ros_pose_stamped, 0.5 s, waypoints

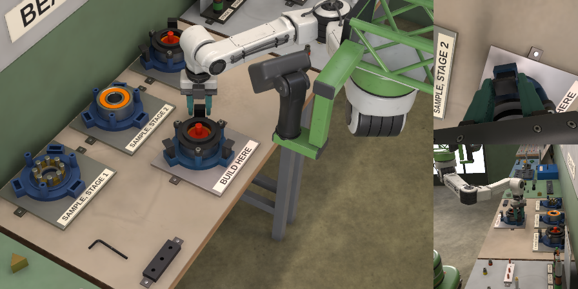R 808 -59 68, 0 0 -100, -86 -50 0, 37. Base. Camera 91 1066 1364, 35 -59 -73, -86 -51 0
pose: {position: {x: 0.8083, y: -0.0594, z: 0.0677}, orientation: {x: 0.867, y: -0.498, z: 0.001, w: 0.002}}
gripper: {position: 0.0367}
base: {forward: 0.0000, left: 0.0000, turn_left: 0.000}

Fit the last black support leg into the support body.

pose: {position: {x: 0.7978, y: -0.0587, z: 0.1218}, orientation: {x: 0.867, y: -0.497, z: 0.001, w: 0.002}}
